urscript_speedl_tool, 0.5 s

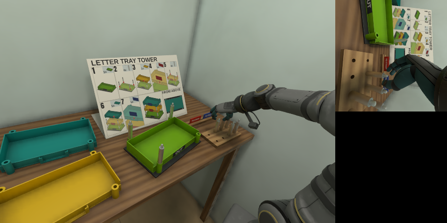R 262 358 593, 17 85 51, -95 -1 32, 24, tips 13 21 104, 20 57 105, 5 57 105. Camera 450, 6 51 86, 99 -12 0

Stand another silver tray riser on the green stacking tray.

speedl(in_tool([0.023, 0.000, 0.035, 0.00, 0.00, 0.00]), a=5)
rq_move(178)
set_thumb([0.000, 0.000, 0.000])
set_index([0.000, 0.000, 0.000])
set_middle([0.000, 0.000, 0.000])
